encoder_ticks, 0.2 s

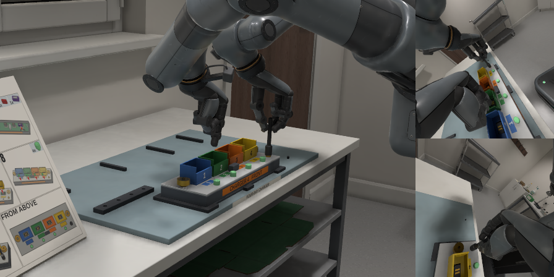R joints 105 43 -95 108 123 -103 -152, 440 -82 117, 0 0 -100, -62 -79 0, 3, tips 17 38 123, 24 57 124, 6 58 124, -13 40 66. L joints 110 78 -127 110 -28 39 103, 477 119 121, 0 0 -100, -9 100 0, 0, tips 24 -44 81, 23 -47 124, 6 -44 75, -13 -40 67. Torso joints 516. Base. Camera -139 1297 476, 45 -85 -26, -88 -48 4
3241,2534,963,3277,3450,879,315,3,17,38,123,24,57,124,6,58,124,-13,40,66,3303,2935,605,3295,1729,2491,3216,0,24,-44,81,23,-47,124,6,-44,75,-13,-40,67,516,0,0,2048

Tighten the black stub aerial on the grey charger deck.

3232,2546,961,3235,3517,903,419,0,18,49,119,23,51,122,6,52,122,-13,40,65,3301,2934,605,3294,1729,2490,3215,0,24,-44,80,24,-47,124,6,-44,75,-13,-40,68,517,0,0,2048
